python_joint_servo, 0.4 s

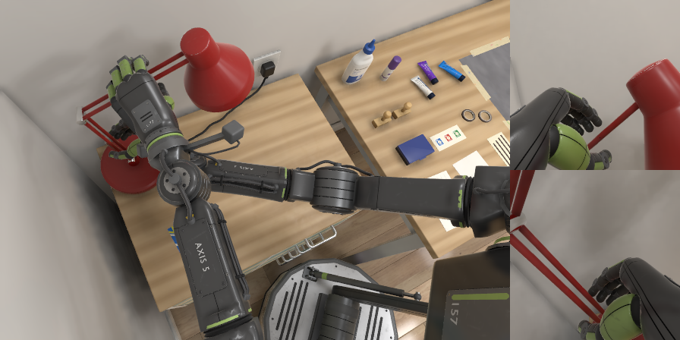R joints 49 1 -19 41 -37 -37 127, 784 -199 882, 79 31 -53, 38 -92 2, 34, tips 15 21 125, 21 70 126, 4 70 125, -12 71 122, -28 89 109. L joints 82 -12 -82 40 3 -7 98, 681 -258 1118, 39 -72 -58, -67 21 -71, 33, tips 15 -22 125, 21 -70 126, 4 -70 125, -12 -71 122, -28 -72 109. Torso joints 436. Camera 448 49 1646, 2 -36 -93, -94 -31 11
right.servo_j([0.855, 0.018, -0.325, 0.715, -0.637, -0.646, 2.210])
right.gripper.move(0.034)
right.move_thumb(0.015, 0.021, 0.125)
right.move_index(0.021, 0.070, 0.126)
right.move_middle(0.004, 0.070, 0.125)
right.move_ring(-0.012, 0.071, 0.122)
right.move_little(-0.028, 0.089, 0.109)
left.servo_j([1.435, -0.214, -1.432, 0.697, 0.046, -0.127, 1.718])
left.gripper.move(0.033)
left.move_thumb(0.015, -0.022, 0.125)
left.move_index(0.021, -0.070, 0.126)
left.move_middle(0.004, -0.070, 0.125)
left.move_ring(-0.012, -0.071, 0.122)
left.move_little(-0.028, -0.072, 0.109)
torso.move(0.436)

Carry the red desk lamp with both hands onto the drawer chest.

right.servo_j([0.873, 0.010, -0.326, 0.676, -0.656, -0.634, 2.232])
right.gripper.move(0.019)
right.move_thumb(0.015, 0.029, 0.125)
right.move_index(0.021, 0.062, 0.126)
right.move_middle(0.004, 0.062, 0.126)
right.move_ring(-0.012, 0.063, 0.122)
right.move_little(-0.028, 0.090, 0.109)
left.servo_j([1.430, -0.229, -1.422, 0.669, 0.037, -0.115, 1.714])
left.gripper.move(0.018)
left.move_thumb(0.015, -0.030, 0.125)
left.move_index(0.021, -0.060, 0.126)
left.move_middle(0.004, -0.062, 0.125)
left.move_ring(-0.012, -0.063, 0.122)
left.move_little(-0.028, -0.064, 0.109)
